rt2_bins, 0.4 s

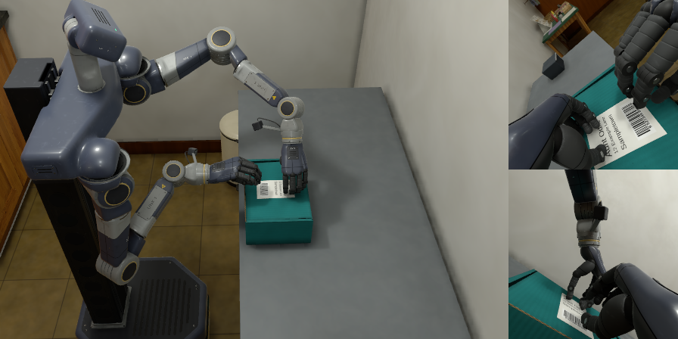R 441 -1 945, 78 0 -63, 63 0 78, 20, tips 15 30 124, 21 64 125, 4 65 125, -13 64 122, -28 66 109. L 544 -6 918, 0 0 -100, -2 100 0, 25, tips 16 -27 124, 21 -68 125, 5 -67 124, -12 -69 121, -27 -72 109. Base. Camera 415 -1113 2044, 2 72 -69, 100 -3 0

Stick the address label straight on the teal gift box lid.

0 102 130 128 127 150 137 223 128 129 128 128 126 128 128 125 128 128 125 128 128 127 128 128 128 128 128 128 128 187 128 128 128 128 128 128 128 128 128 128 128 128 128 128 128 128 128 128
